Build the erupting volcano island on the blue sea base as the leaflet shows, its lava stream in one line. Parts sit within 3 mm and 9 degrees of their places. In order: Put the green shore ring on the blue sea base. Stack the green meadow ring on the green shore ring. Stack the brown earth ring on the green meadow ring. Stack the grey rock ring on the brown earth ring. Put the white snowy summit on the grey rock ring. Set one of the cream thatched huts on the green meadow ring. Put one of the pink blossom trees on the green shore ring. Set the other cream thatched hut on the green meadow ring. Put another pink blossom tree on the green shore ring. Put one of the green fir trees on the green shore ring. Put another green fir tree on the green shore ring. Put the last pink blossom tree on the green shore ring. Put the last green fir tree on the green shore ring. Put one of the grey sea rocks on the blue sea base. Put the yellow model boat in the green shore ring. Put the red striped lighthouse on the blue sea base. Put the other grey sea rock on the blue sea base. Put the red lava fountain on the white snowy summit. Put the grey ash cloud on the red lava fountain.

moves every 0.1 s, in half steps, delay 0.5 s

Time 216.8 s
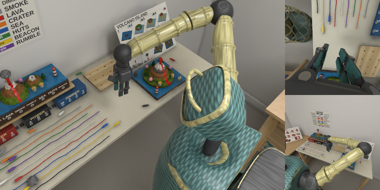C549 R484755481496600499447499585034e593667528

R430516417e401502465
R429514414499500504500
R429516414497500503500
R428516416497500505500
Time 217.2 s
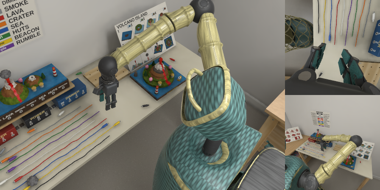C549 R468758463494600497447499585063e569663523

R428514416
R426514416497500503500
R428516416497498503500
R430516417
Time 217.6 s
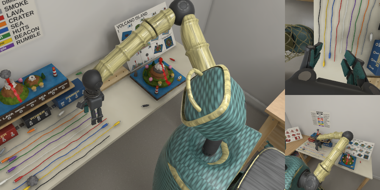C549 R452762445493600496447499585068e546662515

R429514414499500506500
R426514416
R428516416497500505500
R428516418
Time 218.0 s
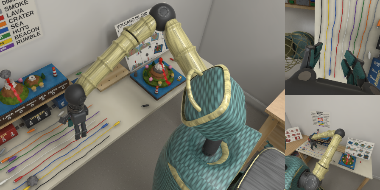C549 R436765427491599494447500585068e525663503

R428516418
R428518416499500504500
R430520419
R441522432499500504500
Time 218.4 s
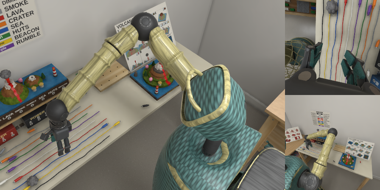C549 R421769408489599494446500584068e507667489

R455524450
R474528471
R490530489
R498518501
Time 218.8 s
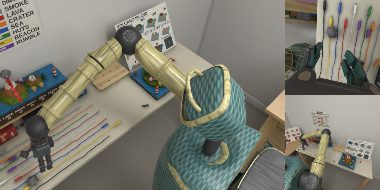C549 R405772390488599492446500584068e492674474

R500504502
hold
hold
hold
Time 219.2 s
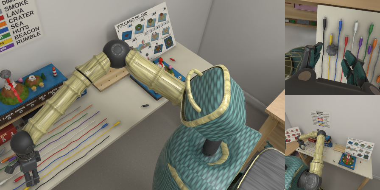C549 R395778378487599492446500584068e482680462

R501500502
R501508502
R500524500
R498534500
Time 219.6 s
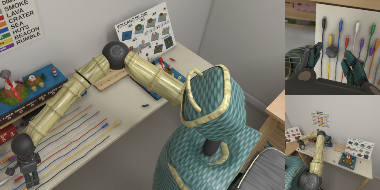C549 R394780378486599492446500584068e482681462

R498538500
R500532500
R502526500
R502516500
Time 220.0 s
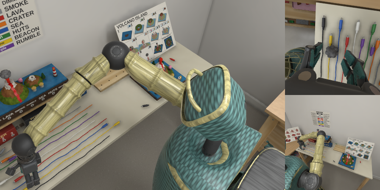C549 R395782379486599492446500584068e482682463

R500508500
hold
hold
R500500498500500500473
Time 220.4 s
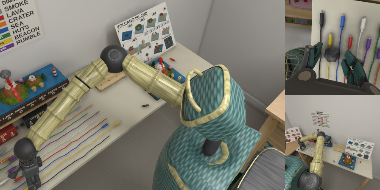C549 R394789379486599492446500584068e480686462

hold
hold
hold
R501498502
